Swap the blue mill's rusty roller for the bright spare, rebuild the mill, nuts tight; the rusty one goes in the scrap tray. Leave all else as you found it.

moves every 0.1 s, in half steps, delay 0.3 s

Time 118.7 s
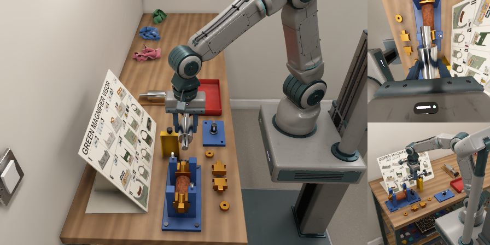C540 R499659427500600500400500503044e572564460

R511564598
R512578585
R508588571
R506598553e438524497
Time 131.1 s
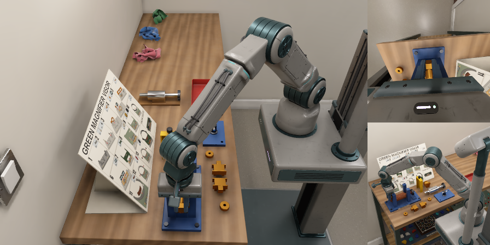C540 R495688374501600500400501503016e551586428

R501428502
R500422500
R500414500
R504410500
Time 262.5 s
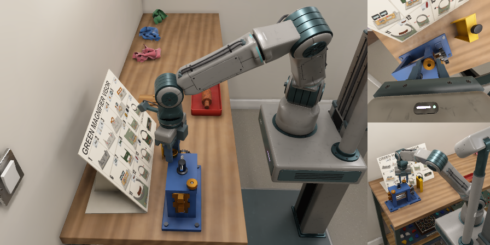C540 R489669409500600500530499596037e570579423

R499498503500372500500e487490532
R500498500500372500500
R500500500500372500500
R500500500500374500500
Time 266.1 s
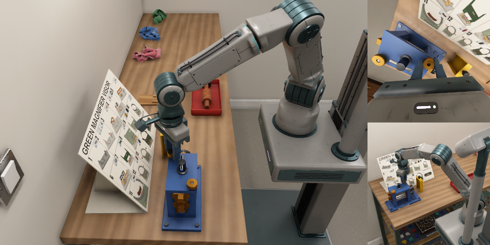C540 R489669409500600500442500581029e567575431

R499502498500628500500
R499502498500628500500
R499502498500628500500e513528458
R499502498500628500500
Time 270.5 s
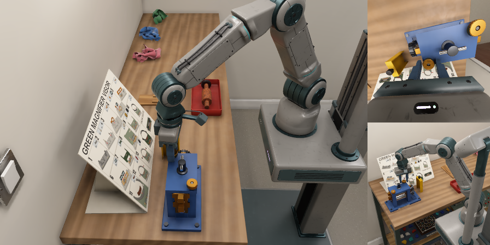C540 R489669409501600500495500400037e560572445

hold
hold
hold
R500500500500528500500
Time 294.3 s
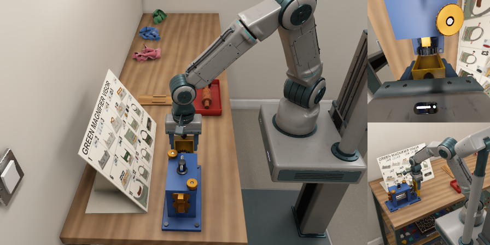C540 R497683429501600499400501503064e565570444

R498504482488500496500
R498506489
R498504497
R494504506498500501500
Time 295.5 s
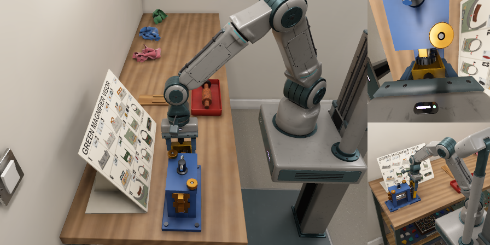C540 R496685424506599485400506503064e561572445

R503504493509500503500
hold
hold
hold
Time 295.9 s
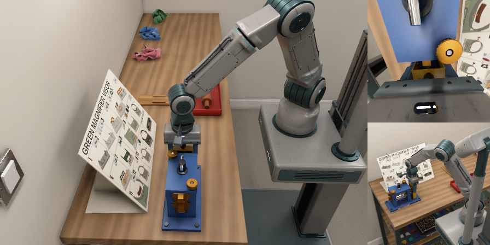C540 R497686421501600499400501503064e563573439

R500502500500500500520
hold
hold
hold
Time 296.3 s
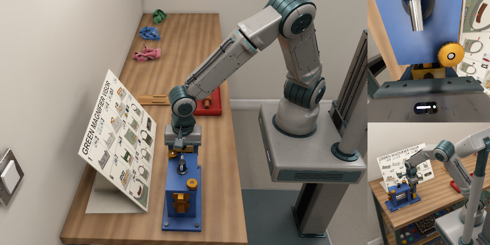C540 R497687421500600500400500503064e564573438

R500496500
R500478500
R500454500
R501424502
R500400500
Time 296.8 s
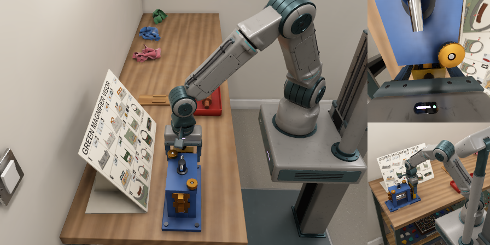C540 R497687421500600500400500503084e564573438

R500392500
R500396504
R501408521e531480530
R502418537e529482531
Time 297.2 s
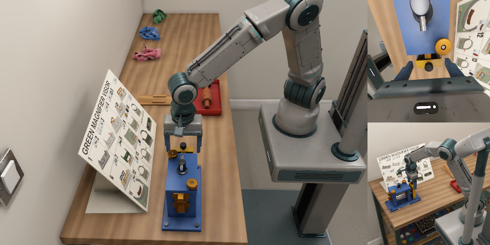C540 R497673421500600500400500503084e569569443

R504440536
R501464523
R500486507
R498496501
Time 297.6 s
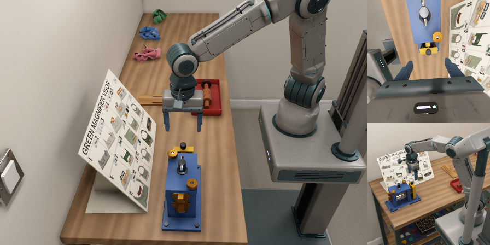C540 R497654424500600500400500503084e576564449

hold
hold
hold
hold
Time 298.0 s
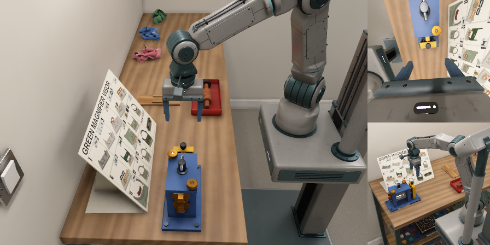C540 R497649427500600500400500503084e578563452

hold
hold
hold
hold
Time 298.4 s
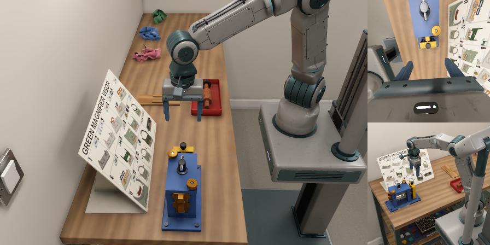C540 R497649427500600500400500503084e578563452

hold
hold
hold
hold
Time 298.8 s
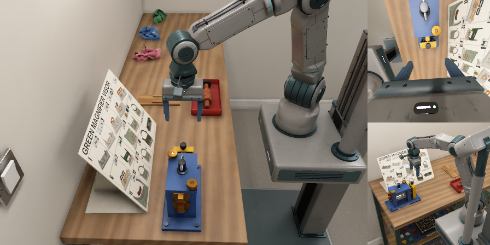C540 R497649427500600500400500503084e578563452

done
